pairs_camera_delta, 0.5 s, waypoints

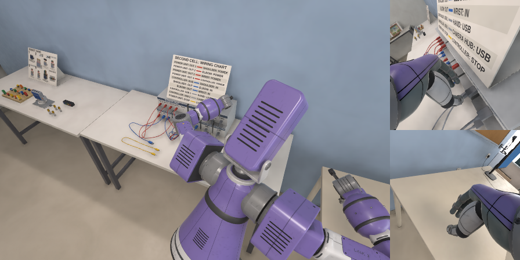R 666 311 976, 4 65 76, 99 -10 3, 25, tips 15 27 124, 24 67 125, 7 66 125, -10 41 66. L 108 -83 1460, 9 63 77, 85 36 -39, 27, tips 15 -26 124, 23 -68 126, 6 -68 126, -10 -41 66. Base. Camera 1113, -3 -72 -69

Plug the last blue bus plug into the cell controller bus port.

R: position x=+0 y=+0 z=+0 grip=+1 thumb thumb_x=+0 thumb_y=+0 thumb_z=+0 index index_x=+0 index_y=-1 index_z=+0 middle middle_x=+0 middle_y=+0 middle_z=+0 ring ring_x=+0 ring_y=+0 ring_z=+0 | L: position x=-27 y=-35 z=-29 rotation rx=+0.5 ry=+14.7 rz=+14.4 grip=+1 thumb thumb_x=+0 thumb_y=+0 thumb_z=+0 index index_x=+0 index_y=+0 index_z=+0 middle middle_x=+1 middle_y=+0 middle_z=+0 ring ring_x=+0 ring_y=+0 ring_z=+0 | base forward=+0 left=+0 turn_left=+0.0
